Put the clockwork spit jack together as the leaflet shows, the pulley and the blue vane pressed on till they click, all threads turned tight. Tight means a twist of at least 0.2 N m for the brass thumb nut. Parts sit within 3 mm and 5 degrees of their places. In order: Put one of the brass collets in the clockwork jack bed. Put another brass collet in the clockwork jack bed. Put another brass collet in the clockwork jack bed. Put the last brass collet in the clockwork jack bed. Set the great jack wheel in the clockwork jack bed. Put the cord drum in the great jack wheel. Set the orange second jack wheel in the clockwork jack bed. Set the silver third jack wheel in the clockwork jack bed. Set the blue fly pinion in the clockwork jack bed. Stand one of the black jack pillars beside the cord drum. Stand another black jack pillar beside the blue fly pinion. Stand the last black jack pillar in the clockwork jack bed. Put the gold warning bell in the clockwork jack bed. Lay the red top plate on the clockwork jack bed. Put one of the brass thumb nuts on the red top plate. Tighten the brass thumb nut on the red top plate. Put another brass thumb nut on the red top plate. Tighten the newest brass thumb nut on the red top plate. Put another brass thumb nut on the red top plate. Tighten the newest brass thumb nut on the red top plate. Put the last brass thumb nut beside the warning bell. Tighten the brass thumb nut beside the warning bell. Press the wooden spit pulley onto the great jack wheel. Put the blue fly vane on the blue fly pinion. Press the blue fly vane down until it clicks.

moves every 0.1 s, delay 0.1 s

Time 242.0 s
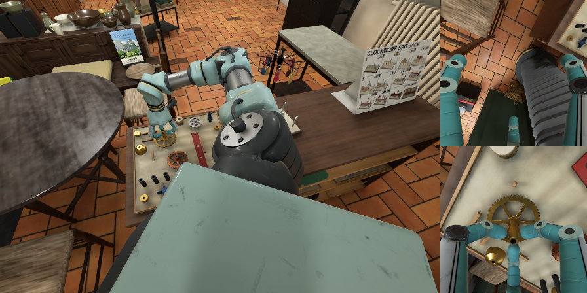C553 R438649382491600502545506411024t500480632i517510633m483510633e510569374 L385569258500600500534500594142t500582647i571459647m429459647e391517187 E429553

hold
hold
Rt500504501i496498500m504498500
Rt500505501m504497500
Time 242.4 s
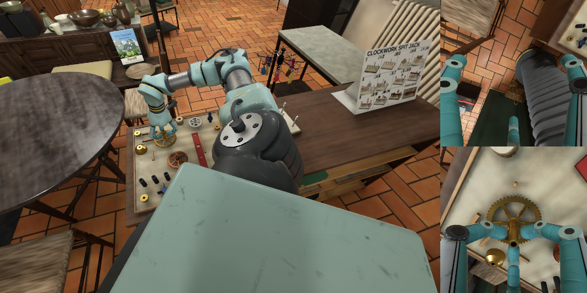C553 R438650382491600502545506411023t500480632i517510633m483510633e511569374 L385569258500600500534500594142t500582647i571459647m429459647e392517187 E429553

Ri495497500m504497500
Rt500504500i495497500m504497500
Rt500505500i495497500m505498500
Rt500502500i495497500m505498500
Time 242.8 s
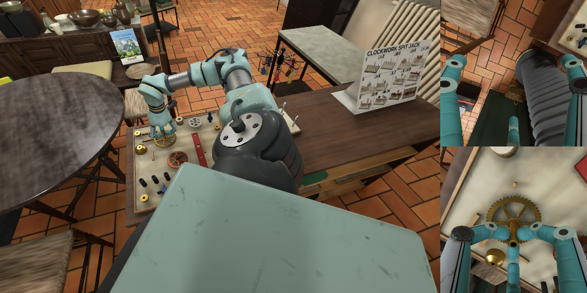C553 R438650382491600502545506411012t500486633i512507633m488507633e511569374 L385569258500600500534500594142t500582647i571459647m429459647e392517187 E429553

Rt500501499i498499499m501500499
Rt500504496i494496494m505497495
Rt500508494i489494491m510494492
Rt500510493i487493489m513493490
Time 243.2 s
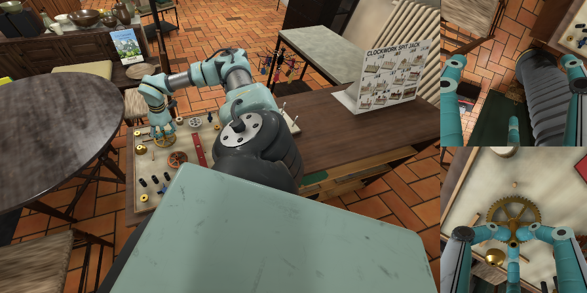C553 R438650382491600502545506411009t500487633i511506633m489506632e510569374 L385569258500600500534500594142t500582647i571459647m429459647e392517187 E429553

R500495499t500509494i488493491
R501483499m512494491
R502470499t500507496i489494492m510495493
R506460500500500499500t500505497i491495494m508496494
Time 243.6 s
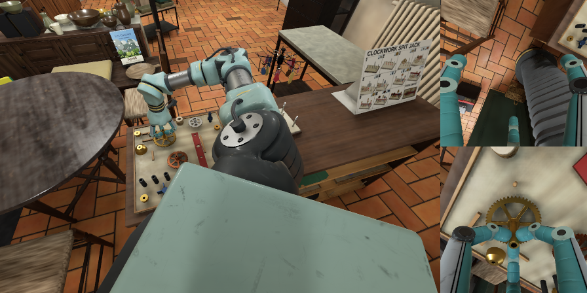C553 R438648382491600502545506411008t500488632i511506632m489506632e511569374 L385569258500600500534500594142t500582647i571459647m429459647e392517187 E429553

R513457500t500506496i491495493m509495493
R524463502i489494492m510495492
R536472503500500499500t500508495i488493491m511494492
R549482505m512494491
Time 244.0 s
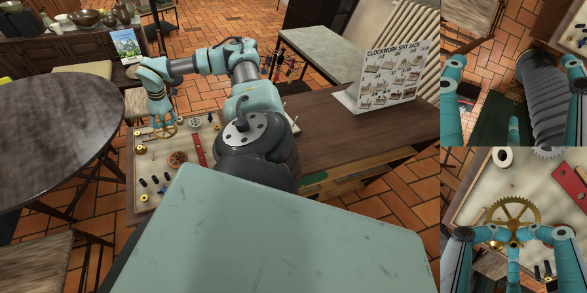C553 R443635383492600502545505411008t500488632i511506632m489506632e516563375 L385569258500600500534500594142t500582647i571459647m429459647e392517187 E429553

R557487506500499498500
R563490507
R565491507499499498500
R567491507499500498500
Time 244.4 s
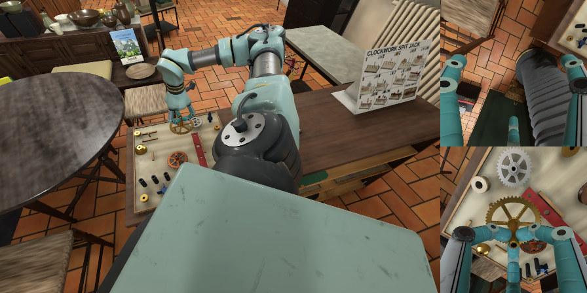C553 R463631385494600502546505411008t500488632i511506632m489506632e532555374 L385569258500600500534500594142t500582647i571459647m429459647e392517187 E429553

R567490507
R567490506500500498500
R567490507e543474479
R567491507499499498500
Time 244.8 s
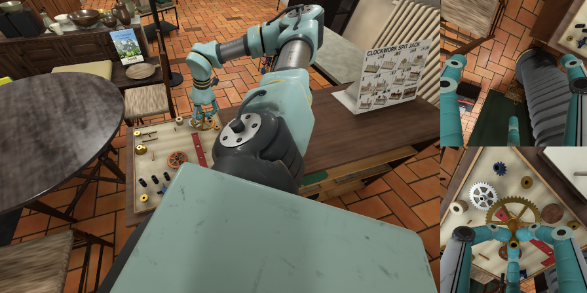C553 R486628387496600501546503411008t500488632i511506632m489506632e549544368 L385569258500600500534500594142t500582647i571459647m429459647e391517187 E429553

R567491507
R567491507499499498500
R567491507500500498500
R566490507500500498500e530483474
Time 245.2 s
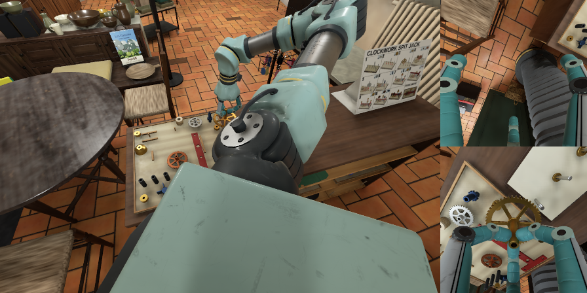C553 R509626390497600500547501412008t500488632i511506632m489506632e563535359 L385569258500600500534500594142t500582647i571459647m429459647e391517187 E429553

R563491507500500498500
R554494506
R544499504
R530508502500500499500
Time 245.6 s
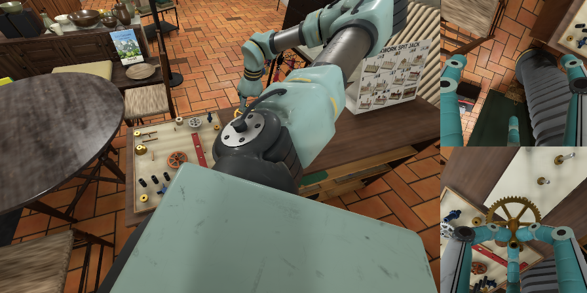C553 R530624393499600500547500412008t500488632i511506632m489506632e572529351 L384569258500600500534500594142t500582647i571459647m429459647e391517187 E429553

R519515501
R509513500500499499500
hold
R502500499
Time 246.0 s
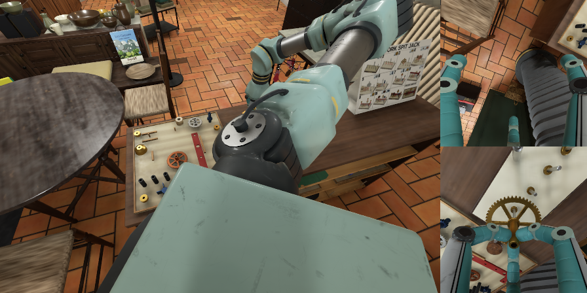C553 R536629393500600499548500412008t500488632i511506632m489506632e574530349 L384569258500600500534500594142t500582647i571459647m429459647e391517187 E429553

hold
hold
R501503497
R501509497
